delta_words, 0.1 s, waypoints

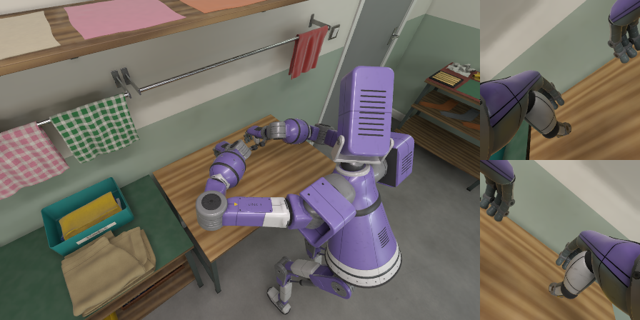R 73 841 844, -11 99 13, -65 -17 74, 35, tips 15 22 124, 21 72 125, 4 72 125, -13 73 122. L -55 840 746, -10 99 13, 58 17 -80, 35, tips 15 -21 125, 21 -72 125, 4 -72 125, -12 -73 122. Base. Camera 1052, 2 75 66, 100 -2 0

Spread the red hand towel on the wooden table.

R down 1 away 1t500500500i500501500m500500501r500501500 L down 1 away 2 tipaway 0 close 1t500500499i500500500m500500500r500499500 B500465500
